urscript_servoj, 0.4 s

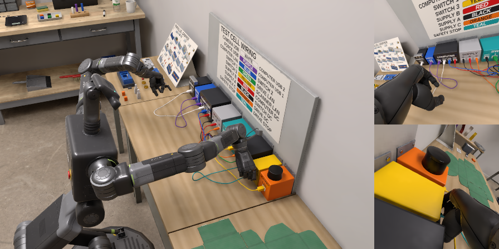R joints 106 5 -116 41 -99 97 -49, 674 -198 30, 14 -2 -99, -10 -100 1, 0, tips 16 37 105, 19 56 107, 7 45 62, -10 43 56, -22 42 51. L joints 150 77 -104 127 86 -92 82, 415 316 243, 13 -23 -97, -87 -50 0, 11, tips 15 -28 125, 15 -66 126, 6 -43 74, -10 -40 66, -21 -39 59. Torso joints 188. Base. Camera 8 -1188 1183, 28 76 -59, 94 -35 0
servoj([1.8453, 0.0874, -2.0243, 0.7160, -1.7360, 1.6980, -0.8483]) # right
rq_move(255) # right
set_thumb([0.016, 0.037, 0.105]) # right
set_index([0.019, 0.056, 0.107]) # right
set_middle([0.007, 0.045, 0.062]) # right
set_ring([-0.010, 0.043, 0.056]) # right
set_little([-0.022, 0.042, 0.051]) # right
servoj([2.6200, 1.3360, -1.8206, 2.2157, 1.5056, -1.5979, 1.4395]) # left
rq_move(224) # left
set_thumb([0.015, -0.028, 0.125]) # left
set_index([0.015, -0.066, 0.126]) # left
set_middle([0.006, -0.043, 0.074]) # left
set_ring([-0.010, -0.040, 0.066]) # left
set_little([-0.021, -0.039, 0.059]) # left
set_torso([0.188])
set_base([0.000, 0.000, 0.0000])

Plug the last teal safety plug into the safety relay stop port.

servoj([1.8338, 0.0675, -2.0247, 0.6597, -1.7387, 1.6888, -0.8749]) # right
set_thumb([0.022, 0.055, 0.095]) # right
set_index([0.023, 0.037, 0.092]) # right
set_ring([-0.010, 0.042, 0.056]) # right
set_little([-0.021, 0.042, 0.051]) # right
servoj([2.6186, 1.3341, -1.8213, 2.2137, 1.5049, -1.5967, 1.4393]) # left
set_thumb([0.015, -0.028, 0.124]) # left
set_index([0.015, -0.066, 0.125]) # left
set_middle([0.006, -0.044, 0.074]) # left
